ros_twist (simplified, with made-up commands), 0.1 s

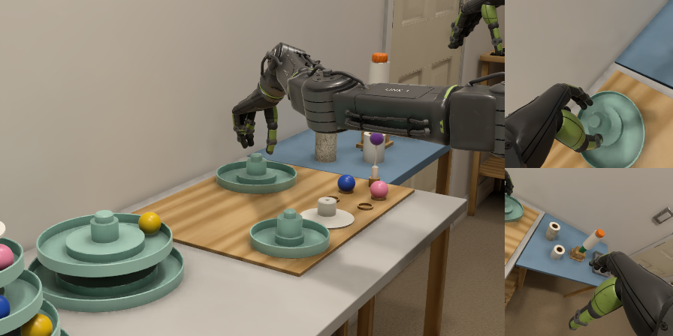R 477 -318 294, 0 0 -100, 100 0 0, 96, tips 15 -12 123, 21 106 124, 4 106 125, -13 107 122, -28 104 102. L 717 106 91, -1 -1 -100, -100 -2 1, 56, tips 15 -11 124, 24 -82 125, 7 -82 125, -10 -40 66, -22 -39 60. Base. Camera -483 1141 543, 73 -62 -30, -65 -76 1

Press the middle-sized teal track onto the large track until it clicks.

right_twist: {linear: {x: 0.000, y: 0.000, z: 0.000}, angular: {x: 0.00, y: 0.00, z: 0.00}}
right_gripper: {position: 0.096}
right_thumb: {thumb_x: 0.000, thumb_y: 0.000, thumb_z: 0.000}
right_index: {index_x: 0.000, index_y: 0.000, index_z: 0.000}
right_middle: {middle_x: 0.000, middle_y: 0.000, middle_z: 0.000}
right_ring: {ring_x: 0.000, ring_y: 0.000, ring_z: 0.000}
right_little: {little_x: 0.000, little_y: 0.000, little_z: 0.000}
left_twist: {linear: {x: 0.005, y: 0.016, z: -0.050}, angular: {x: 0.00, y: 0.00, z: 0.00}}
left_gripper: {position: 0.056}
left_thumb: {thumb_x: 0.000, thumb_y: 0.000, thumb_z: 0.000}
left_index: {index_x: 0.000, index_y: 0.000, index_z: 0.000}
left_middle: {middle_x: 0.000, middle_y: 0.000, middle_z: 0.000}
left_ring: {ring_x: 0.000, ring_y: 0.000, ring_z: 0.000}
left_little: {little_x: 0.000, little_y: 0.000, little_z: 0.000}
cmd_vel: {linear: {x: 0.000, y: 0.000}, angular: {z: 0.00}}
